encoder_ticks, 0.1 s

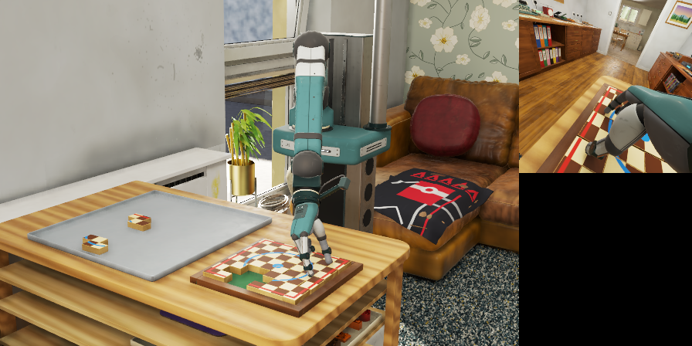R joints -30 55 85 -4 38, 652 380 39, -1 42 -91, 100 1 0, 44, tips 15 7 125, 15 87 125, 7 44 65. Torso joints 561. Base. Camera 1786 1024 610, -79 -56 -27, -58 82 0
1707,2671,3020,2006,2478,44,15,7,125,15,87,125,7,44,65,561,0,0,2048

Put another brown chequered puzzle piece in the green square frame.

1707,2660,3024,2012,2478,44,15,7,125,15,86,125,7,44,70,561,0,0,2048
